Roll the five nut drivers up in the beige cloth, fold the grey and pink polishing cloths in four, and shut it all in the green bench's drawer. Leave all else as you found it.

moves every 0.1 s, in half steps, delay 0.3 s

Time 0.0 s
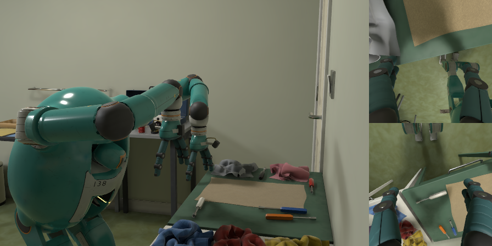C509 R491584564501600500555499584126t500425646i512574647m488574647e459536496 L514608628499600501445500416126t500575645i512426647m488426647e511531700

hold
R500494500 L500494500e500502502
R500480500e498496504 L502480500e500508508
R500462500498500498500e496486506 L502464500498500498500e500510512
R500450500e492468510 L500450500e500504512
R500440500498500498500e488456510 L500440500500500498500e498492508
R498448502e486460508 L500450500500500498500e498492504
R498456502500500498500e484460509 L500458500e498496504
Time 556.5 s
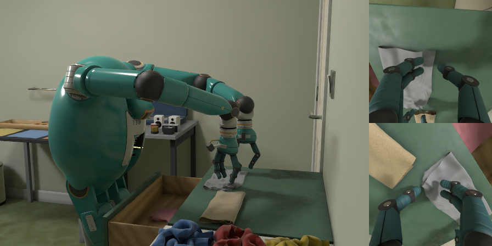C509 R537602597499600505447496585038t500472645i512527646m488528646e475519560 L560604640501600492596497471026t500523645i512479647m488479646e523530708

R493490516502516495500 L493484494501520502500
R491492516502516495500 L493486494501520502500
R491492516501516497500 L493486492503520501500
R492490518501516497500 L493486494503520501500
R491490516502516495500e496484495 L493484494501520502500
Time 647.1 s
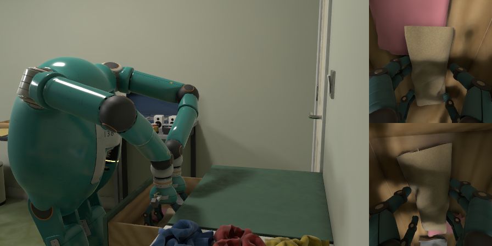C509 R483637569502600506404501527077t500452645i512547647m488547647e459533510 L490637591500600493596498473078t500548646i512453647m488453647e504539657

R498494501t500505500i500496500m500495500 L498494501t500495500i500505500m500505500
R496488501500502500500 L496488501e503484497
R496482501i500496500m500495500 L496482500m500505500e503482497
R494480502t500505500i500495500m500495500 L494480500t500496500i500505500m500505500
R493476503502500499500t500504500i500495500m500496500 L490478502t500496500i500505500m500505500
R493472503t500499500i500500499m500499500 L488474503t500498500i500502500m500502500
R488470503501500502500t500504500i500497500m500497500 L486472503501500502500t500494499i500505499m500505499
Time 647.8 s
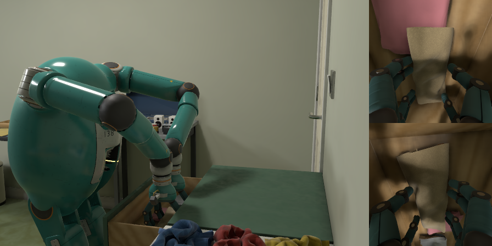C509 R482634569502600506404501528068t500457645i512543647m488542647e458531509 L489634591500600492596498473069t500543646i512457647m488457647e505535657

R484470504t500508499i500495499m500494499 L487470505t500489498i500508499m500508499
R487468505501500504500t500502500i500497500m500499500 L487470505501500502500t500498500i500502500m500502500
R489468504i500499500 L489468504501500504500t500503501i500499501m500498501
R488468503 L490466502
R488468503501500502500t500498500m500501500 L491468504t500503500i500498500
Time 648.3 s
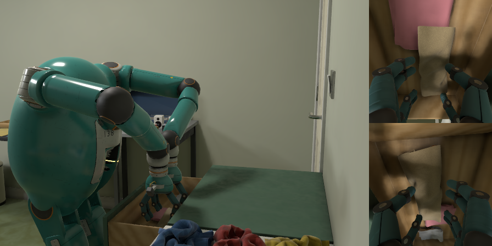C509 R479626570502600507404500528056t500464645i512538646m488537646e457526506 L486627592499600493596499473052t500534645i512465646m488465646e506531659

R490470495503500501500 L493470509
R491472488504500499500 L496470512498500501500
R491472482504500494500 L500472517496500500500
R491474478506500493500 L502474521495500498500e503474529
R491476478508500493500 L502474523494500496500
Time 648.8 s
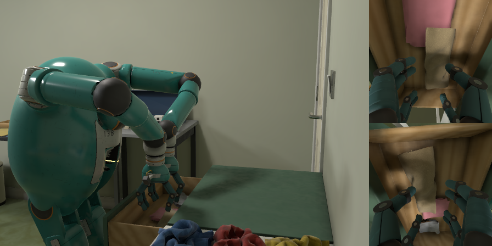C509 R476618570501600508404498528059t500461645i512538646m488538646e455520503 L484618594498600493596500473060t500539645i512462647m488462647e507525662

R491476476508500493500 L504474522494502496500
R489476477506500493500 L504476522495502498500
R491474476505500491500 L504474522495500498500
R491476478506498493500 L504474522495500498500
R491480482506498493500 L504478520495500498500
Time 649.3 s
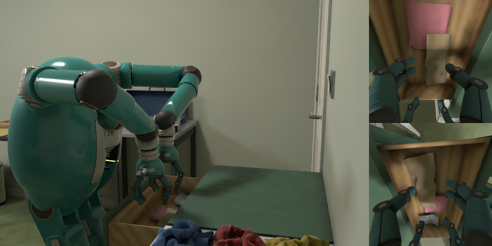C509 R474611564507599514404503528059t500461645i512538646m488538646e445515494 L484611599500599488596496472060t500539645i512462647m488462647e507519670

R493482483504500494500 L503482518495500498500
R494484485505500496500 L502484516495500498500
R495486487505500496500 L503486512
R496490489 L501488508497500499500
L500494504
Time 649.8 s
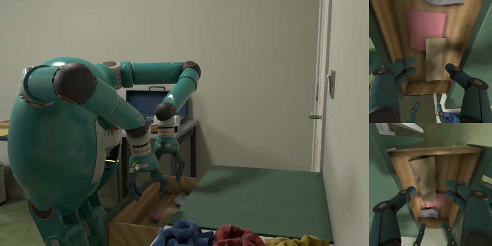C509 R472605559513597519404508528059t500461645i512538646m488538646e435511487 L485605605503598483596492472060t500539645i512462647m488462647e507515679

L501498502
hold
R500500500
B499500500
B493500500
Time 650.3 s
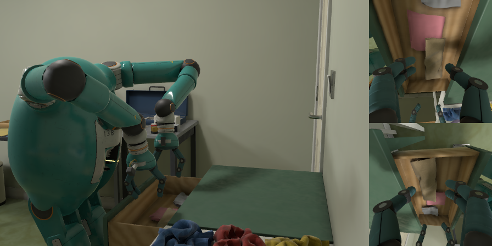C509 R472603557515597521404508528059t500461645i512538646m488538646e433510486 L486603606504598481596491473060t500539645i512462647m488462647e506514682

B481500500
B466500500
B454500500
B445500500
B440500500
B438500500
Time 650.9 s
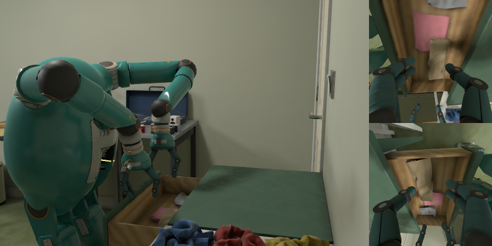C509 R462603560514597521404508528059t500461645i512538646m488538646e420510490 L477603609503598481596492472060t500539645i512462647m488462647e494514685

B440500500
B446500500
B455500500
B466500500
B480500500
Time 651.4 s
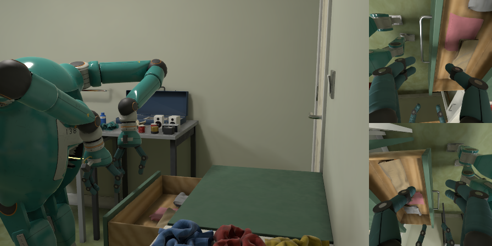C509 R431603569515597521404509528059t500461645i512538646m488538646e390510499 L445603618504598481596491473060t500539645i512462647m488462647e463514694

hold
hold
L506504500500500496500t500498500i500502500m500502500 B500500500
L502502499498500490500t500490500i500510500m500510500
L496504501499498486500t500488500i500512500m500512500
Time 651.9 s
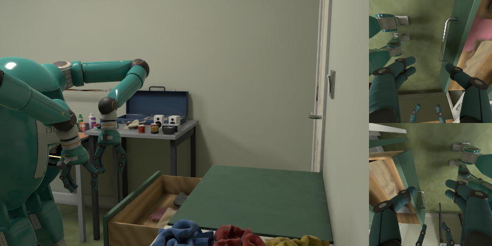C509 R418603572515597521404509528059t500461645i512538646m488538646e380510501 L432602622504598481596491473060t500539645i512462647m488462647e453514697

L499510503499498486500t500488500i500512500m500512500
L503516501498498484500t500498500i500502500m500502500
L503516501498498479500t500495499i500504499m500505499
L501516502499498477500t500499500i500501500m500501500
L501518502499498475500t500495499i500505499m500505499e502526471
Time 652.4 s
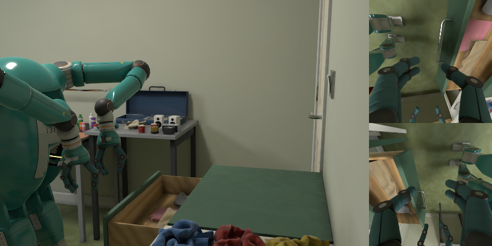C509 R418603572515597521404509528059t500461645i512538646m488538646e380510501 L433604622514597480595481474037t500527645i512474647m488473647e454517695

L501522502497498475500t500498500i500503500m500503500e501532470
L502520499496496474500t500498500i500502500e498538468
L503520501498496473500t500494499i500504499m500505499e496542467
L503520501498498473500t500499500i500501500m500501500e493540466
L501522502499498475500t500495499i500504499m500504499
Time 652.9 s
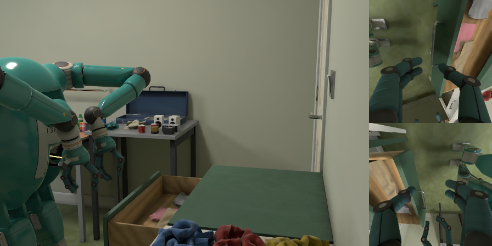C509 R418603572515597521404508528059t500461645i512538646m488538646e380510501 L434609622536591479588460476030t500524645i512477646m488477646e454526688

L501520502498496473500t500502501i500499501m500499501
L503520501496496474500
L503522501496498474500e487540462
L501522502499498475500m500499500e487514434
L501524502499498475500e483496408
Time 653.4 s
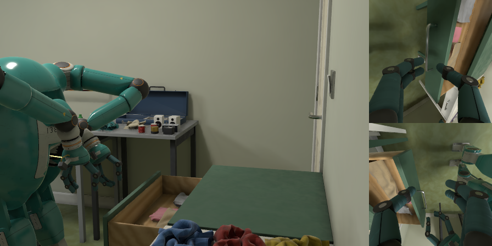C509 R419603572515597521404508528059t500461645i512538646m488538646e380510501 L435614623558579479576438480024t500521645i512479646m488480646e452538679

L506524500496498474500e476492400
L508528499494498474500e468504407
L508530499494498474500e463518422
L508534499495498476500e463530437
L507532497494500479500e464534452
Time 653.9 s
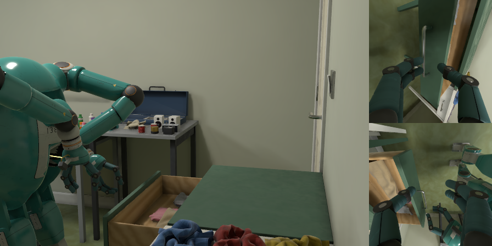C509 R419603572515597521404508528059t500461645i512538646m488538646e380510501 L437621623576561477559421483027t500523645i512478647m488478647e446539657

L507530497495500481500e466536464
L506524498495500483500e471532475
L506522498496500484500e474532482
L504518499495500487500e478526487
L502514499496500491500e484520491
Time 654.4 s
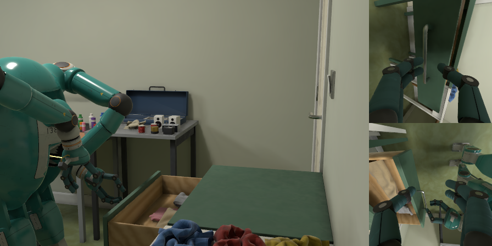C509 R419603572515597521404508528059t500461645i512538646m488538646e380510501 L439628622586544475543410488027t500523645i512478647m488478647e439546646

L502508499
hold
hold
L500500500500500500500
hold
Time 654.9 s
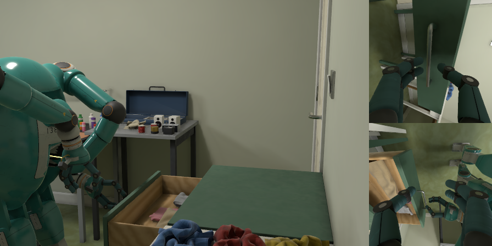C509 R418603572515597521404508528059t500461645i512538646m488538646e380510501 L440632622590534474533406490027t500523645i512478647m488478647e433553642

L504502499
L508506499
L512508497501500502500
L514508497
L513506495501500502500
L513508495501500504500
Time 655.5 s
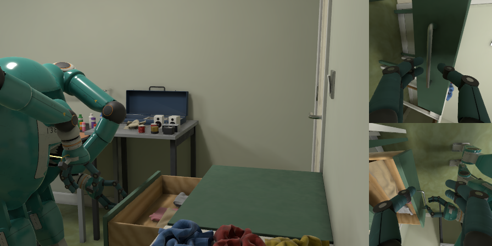C509 R419603572515597521404508528059t500461645i512538646m488538646e380510501 L441633622590534474533406490027t500523645i512478647m488478647e434553643

L513508495
L510506498501500502500
L504504500
hold
L500500500
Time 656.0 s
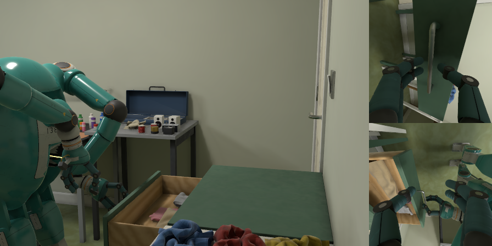C509 R419603572515597521404508528059t500461645i512538646m488538646e380510501 L445635620589537474535407490027t500523645i512478647m488478647e435552643

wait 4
L500502500
hold
hold
hold
Lt500495500i500505500m500505500
hold
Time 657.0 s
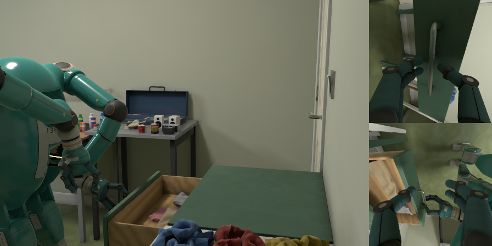C509 R419603572515597521404508528059t500461645i512538646m488538646e380510501 L445635620589537474536407490027t500523645i512478647m488478647e435552644

Lt500495500i500505500m500505500
Lt500495500i500505500m500505500
Lt500495500i500505500m500505500
Lt500495500i500505500m500505500
Lt500495500i500505500m500505500
Lt500501500i500505500m500505500
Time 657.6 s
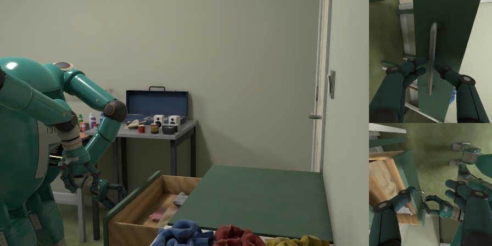C509 R419603572515597521404508528059t500461645i512538646m488538646e380510501 L445635620589537474536407490013t500515645i512485647m488485647e435552644

Li500505500m500505500
Li500506500m500506500
L500500500t500492497i500504498m500504498
Lt500479491i500512494m500512494
Lt500470484i500520489m500519489
Lt500469481i500523487m500522487
Lt500470482m500523487
